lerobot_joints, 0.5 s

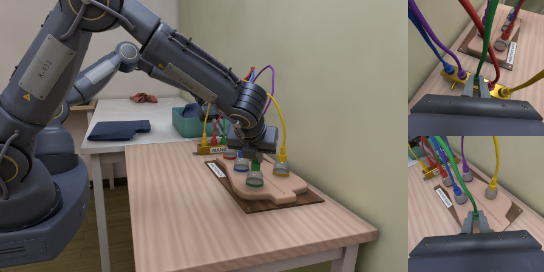R joints -5 36 -21 86 49 47 -99, 611 -180 114, 41 57 -71, 81 -58 0, 12. L joints 17 52 10 60 20 61 -94, 656 200 75, 23 -67 -71, -95 -33 0, 11. Torso joints 435. Base. Camera 291 -810 363, 27 93 -27, 96 -27 1
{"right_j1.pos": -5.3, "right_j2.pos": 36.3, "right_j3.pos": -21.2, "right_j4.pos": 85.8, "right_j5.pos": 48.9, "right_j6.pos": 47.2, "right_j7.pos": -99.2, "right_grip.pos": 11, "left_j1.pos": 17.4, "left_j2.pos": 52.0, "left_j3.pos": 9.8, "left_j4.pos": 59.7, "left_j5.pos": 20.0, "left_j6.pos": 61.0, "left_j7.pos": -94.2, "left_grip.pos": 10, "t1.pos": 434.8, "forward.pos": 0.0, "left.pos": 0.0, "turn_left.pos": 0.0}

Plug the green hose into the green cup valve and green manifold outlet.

{"right_j1.pos": -5.1, "right_j2.pos": 36.4, "right_j3.pos": -21.0, "right_j4.pos": 85.8, "right_j5.pos": 49.0, "right_j6.pos": 47.1, "right_j7.pos": -99.4, "right_grip.pos": 25, "left_j1.pos": 17.4, "left_j2.pos": 52.1, "left_j3.pos": 9.8, "left_j4.pos": 59.7, "left_j5.pos": 20.0, "left_j6.pos": 61.0, "left_j7.pos": -94.2, "left_grip.pos": 19, "t1.pos": 434.6, "forward.pos": 0.0, "left.pos": 0.0, "turn_left.pos": 0.0}
